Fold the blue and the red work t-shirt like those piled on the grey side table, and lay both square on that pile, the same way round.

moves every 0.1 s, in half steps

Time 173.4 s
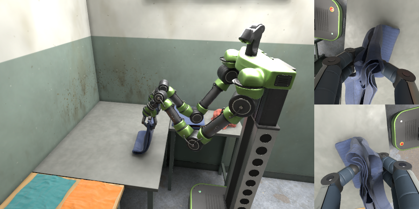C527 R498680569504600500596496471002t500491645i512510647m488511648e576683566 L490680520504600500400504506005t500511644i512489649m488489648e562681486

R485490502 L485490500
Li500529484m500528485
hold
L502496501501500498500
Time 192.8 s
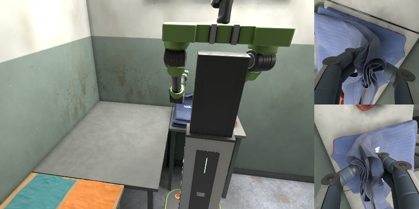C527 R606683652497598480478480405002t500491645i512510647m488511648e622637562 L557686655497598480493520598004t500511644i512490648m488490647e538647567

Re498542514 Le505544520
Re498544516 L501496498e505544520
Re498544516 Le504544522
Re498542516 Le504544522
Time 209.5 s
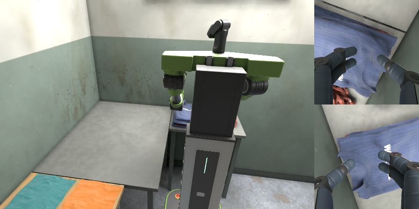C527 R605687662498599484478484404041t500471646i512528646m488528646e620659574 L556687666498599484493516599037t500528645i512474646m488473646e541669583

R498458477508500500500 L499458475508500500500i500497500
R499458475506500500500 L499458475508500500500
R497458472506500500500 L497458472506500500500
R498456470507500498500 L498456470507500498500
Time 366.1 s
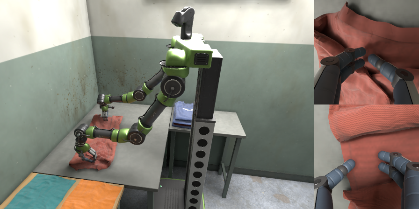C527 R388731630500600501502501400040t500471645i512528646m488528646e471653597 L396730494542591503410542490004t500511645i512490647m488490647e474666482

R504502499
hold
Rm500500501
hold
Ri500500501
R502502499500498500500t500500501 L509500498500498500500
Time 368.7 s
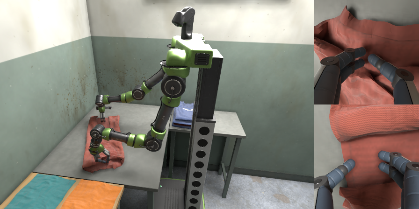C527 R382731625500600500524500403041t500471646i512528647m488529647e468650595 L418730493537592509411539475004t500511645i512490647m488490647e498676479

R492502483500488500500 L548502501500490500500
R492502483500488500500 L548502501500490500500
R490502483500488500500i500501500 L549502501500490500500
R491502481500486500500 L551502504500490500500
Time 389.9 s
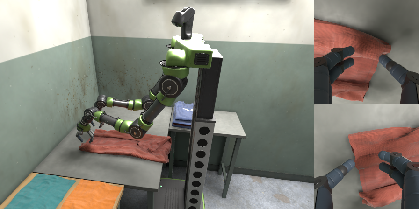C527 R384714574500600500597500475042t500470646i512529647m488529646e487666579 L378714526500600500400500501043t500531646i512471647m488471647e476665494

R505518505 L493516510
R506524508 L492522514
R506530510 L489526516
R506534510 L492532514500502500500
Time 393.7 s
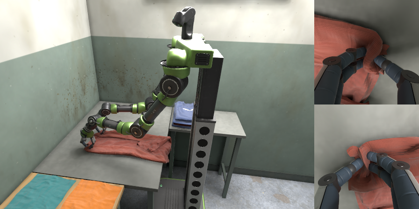C527 R390730574500600500597500475006t500485647i512508648m488509648e493669580 L380730530500600500400500503011t500522646i512493647m488494647e476665495

Ri500497499m500493499
Rm500492499 Li500506499m500502499
Rt500509497i500492497m500493497 Lt500498499i500504499m500502499
Rt500521490i500483492m500485492 Lt500486495i500509496m500511495
Rt500531482i500475486m500477486 L502508499t500475489i500518490m500519490
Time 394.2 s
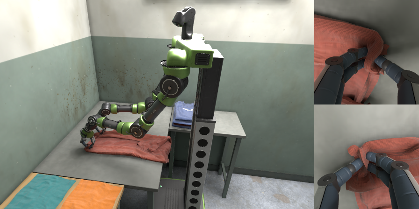C527 R390730574500600500597500475004t500486646i512506648m488506647e493669580 L380730530500600500400500503008t500521646i512495647m488496647e476665495

Rt500533480i500473484m500475485 Lt500468483i500524486m500525485
Rt500532481i500474485 Li500522487
Lm500523487
R506502500 L504502499t500473486
R506492500500500500500 L505494497500500500500
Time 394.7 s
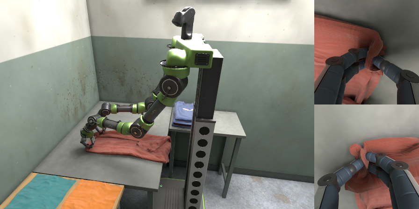C527 R390730574500600500597500475003t500486646i512506647m488506647e493669580 L380730530500600500400500503002t500517644i512497646m488498646e476665495

R508482500501500502500 L507482498499500502500
R508466500 L509466496
R511454499501500504500 L511454497501500504500
R515442500500500506500 L513442497500500506500
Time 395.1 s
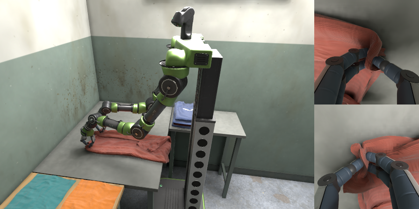C527 R391725575498600501597502475002t500486646i512506647m488506647e495670580 L381726530499600500400499503002t500517644i512497646m488498646e478667494

R517436499500500506500 L516434496500500506500
R521430500500500506500 L518430495500500506500
R521426498500500506500 L522428496500500506500
R525424499502500507500 L526426495500500506500
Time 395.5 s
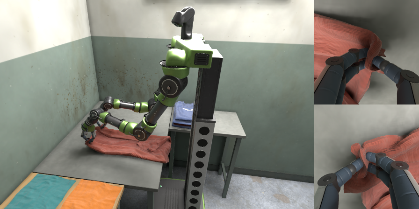C527 R393714574494600501597506475002t500486646i512506647m488505647e498672580 L383715529495600500400495503002t500517644i512497645m488498646e482669493

R530424498502500507500 L530424496500500508500
R534424497502500507500 L535424495502500509500
R538426496500500506500 L537426494
R540432497500500506500 L540432492500500506500
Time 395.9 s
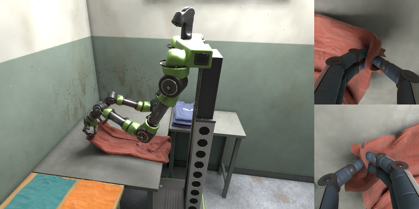C527 R398703574491600502596509475002t500486646i512506647m488505646e502673580 L388703528491600501400491503002t500517644i512497645m488499646e486671492

R540436497500500506500 L539436494500500506500
R538444496500500506500 L537444494500500506500
R537450496 L535450495
R534458497501500504500 L533458495501500504500
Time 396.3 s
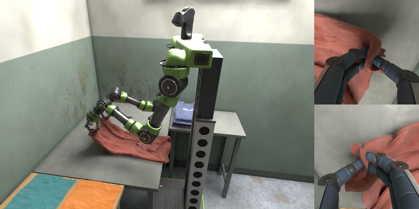C527 R404694573487599502596513475002t500486646i512506647m488505646e506675580 L394695527488599501401488503002t500517644i512497645m488499646e490673491

R528466497 L528466496
R519478499501500502500 L519476497
hold
hold
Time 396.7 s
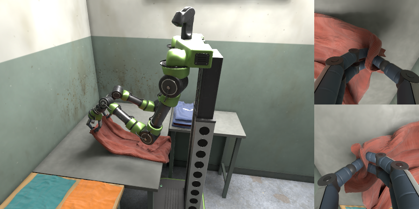C527 R406691573486599502596514475002t500486646i512506647m488505646e508675580 L396691527487599502401487502002t500517644i512497645m488499646e492673490

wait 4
L501498498
hold
L501498498
hold
L502498499
hold
hold
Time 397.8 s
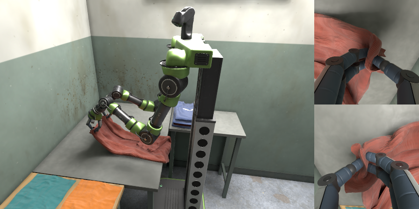C527 R406691573486599502596514475002t500486646i512506647m488505646e508675580 L396691527487599502401487503002t500517644i512497645m488499646e492673490

B499500500
B494500500
B484501500
R506496500 L506496500499500502500 B472502500
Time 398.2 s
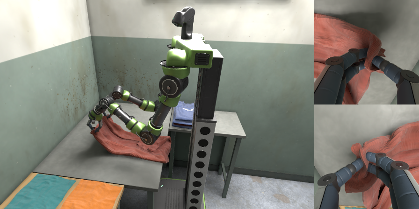C527 R408691573487599502596514475002t500486646i512506647m488505646e511675580 L398692526487599501401487502002t500517644i512497645m488499646e495673490

B461503500
B452503500
B445504499
B439504499
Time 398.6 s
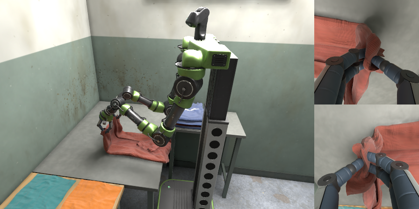C527 R429691569486599502596514475002t500486646i512506647m488505646e530675576 L418691523486599501401486503002t500517644i512497645m488499646e514673486

B435504500
B433504500
B432505500
B433505499
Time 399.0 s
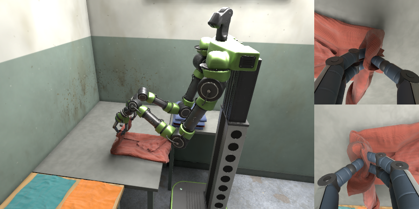C527 R456691564486599502596514475002t500486646i512506647m488505646e558675571 L446691517486599501401486503002t500517644i512497645m488499646e541673481

B436504499
B441504500
B447504500
B455503500
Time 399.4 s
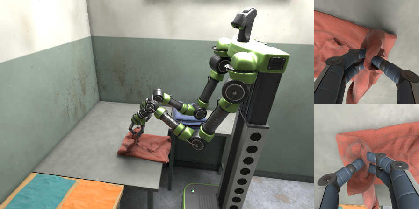C527 R482691559486599502596514475002t500486646i512506647m488505646e583675565 L471691512486599501401486503002t500517644i512497645m488499646e566673476

B465502500
L498500499 B475501500
B486501500
hold
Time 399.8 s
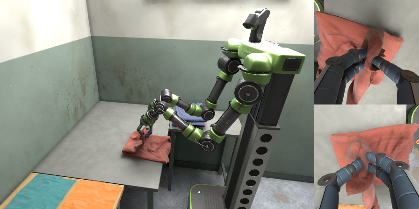C527 R493690556486599502596514475002t500486646i512506647m488505646e594675563 L483691510486599501401486503002t500517644i512497645m488499646e577673474

hold
hold
hold
hold
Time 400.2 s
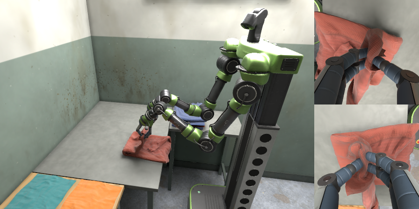C527 R492691557486599502596514475002t500486646i512506647m488505646e594675563 L481691510487599501401487503002t500517644i512497645m488499646e577673473

hold
hold
hold
hold
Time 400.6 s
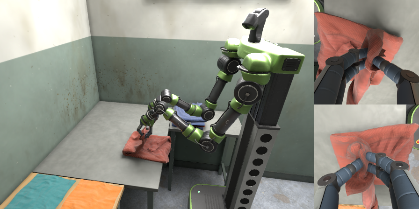C527 R493691556486599502596514475002t500486646i512506647m488505646e594675563 L482691510486599501401486503002t500517644i512497645m488499646e578673473

hold
hold
hold
hold
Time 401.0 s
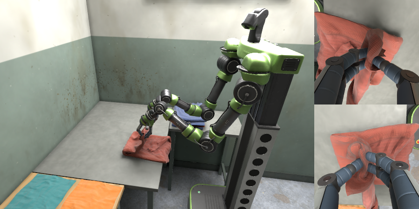C527 R492691556486599502596514475002t500486646i512506647m488505646e594675563 L482691510486599501401486503002t500517644i512497645m488499646e578673473

hold
hold
R509502498 L509502498
R518506497499500502500 L518506495499500502500
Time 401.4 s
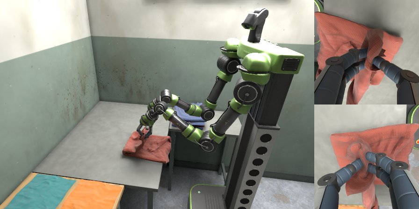C527 R493691556486599502596514475002t500486646i512506647m488505646e594675563 L482691510486599501401486503002t500517644i512497645m488499646e578673473

R526512495 L527512493501500504500
R533516495501500504500 L534516491
R538520492501500504500 L538518490501502504500
R542524491500502506500 L541524489501502504500
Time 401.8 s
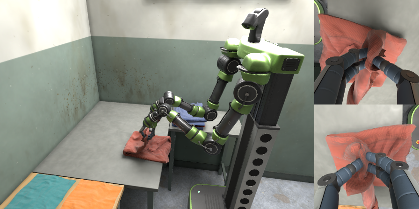C527 R497694555484599502595516475002t500486646i512506647m488505646e600677564 L487694509484599502401484503002t500517644i512497645m488499646e583675471

R544528492500502506500 L545528488500502506500
R548532493 L547532488
R548536493500500506500 L547536486500500506500
R548540491 L547538486500500506500
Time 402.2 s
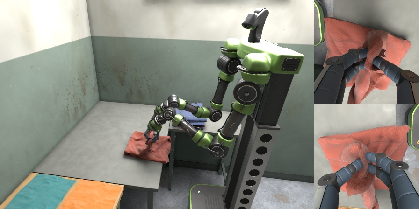C527 R504699554481598503595519474002t500486646i512506647m488505646e609678565 L494699507481598502402481504002t500517644i512497645m488499646e591678467

R546544490500500506500 L547542486
R544546492 L545544488501502504500
R541548493501500504500 L543546489501500504500
R540548492501500504500 L539548488501500504500
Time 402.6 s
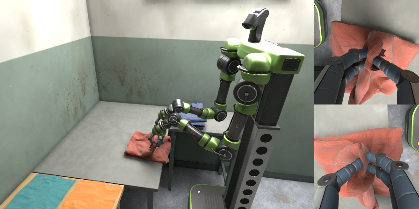C527 R511706553479598503594521474002t500486646i512506647m488505646e618679567 L500706505479598503402479504002t500517644i512497645m488499646e600679462

R538550492 L536550489501500504500
R533548493501500504500 L534550491501500504500
R531548494 L531550492
R528546496 L527546491
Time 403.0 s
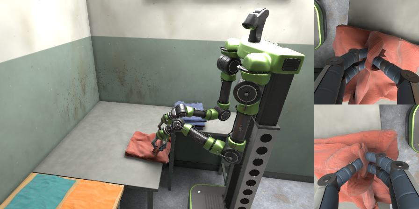C527 R516714551477597503594523474002t500486646i512506647m488505646e626679569 L505714504477597503403477504002t500517644i512497645m488499646e607679458

R524544496499500502500 L525544492499500502500
R520540495 L521540493
R516534496499500502500 L516536494499500502500
R513528497 L514528496
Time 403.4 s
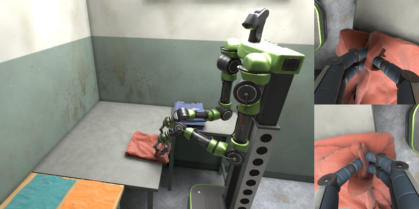C527 R518720551476597503594524474002t500486646i512506647m488505646e630679570 L508720503477597503403476504002t500517644i512497645m488499646e611679456

R511518499 L509520496
hold
R504504499
hold
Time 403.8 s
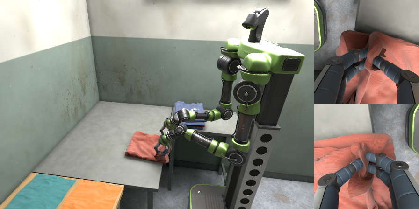C527 R519722551476597503594524474002t500486646i512506647m488505646e631679571 L509722503476597503403476504002t500517644i512497645m488499646e613679455

hold
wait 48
R498500506501500498500 L499498504501500498500
R497500512500500494500 L496500507500500494500
R494500515499500489500 L492500512499500489500
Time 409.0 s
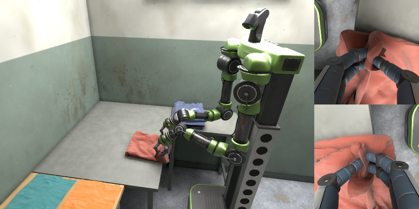C527 R519722551478597503594522474002t500486646i512506647m488505646e630679571 L509722503478597503403478504002t500517644i512497645m488499646e612679456

R493500517499500489500 L492502512499500489500
R494500513498500491500 L495500509498500491500
R498500508 L499500504
R501498502501500498500
